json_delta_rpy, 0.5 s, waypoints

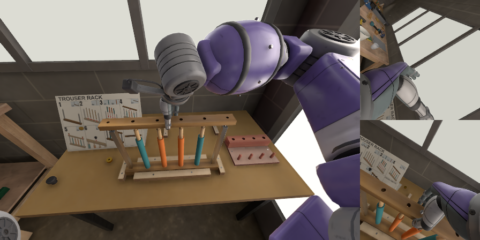R 448 -137 307, 4 8 -100, 92 -39 0, 33, tips 14 19 124, 21 67 125, 4 67 125, -13 67 122. L 563 216 589, 75 -65 9, -65 -76 0, 96, tips 15 12 123, 21 -106 124, 4 -106 125, -13 -107 122. Base. Head -27 40. Camera 164 -38 558, 68 -34 -65, -45 -89 0

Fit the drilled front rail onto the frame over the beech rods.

{"right": {"position": {"x": -0.1, "y": -0.2, "z": -7.2}, "rotation": {"roll": 0.0, "pitch": -0.1, "yaw": -1.2}, "grip": 0.19, "thumb": {"thumb_x": 0.6, "thumb_y": 29.0, "thumb_z": -7.9}, "index": {"index_x": -0.6, "index_y": -14.9, "index_z": -4.4}, "middle": {"middle_x": -0.2, "middle_y": -8.4, "middle_z": -3.6}, "ring": {"ring_x": -0.1, "ring_y": -5.6, "ring_z": -1.7}}, "left": {"position": {"x": -0.4, "y": 0.0, "z": -0.1}}}
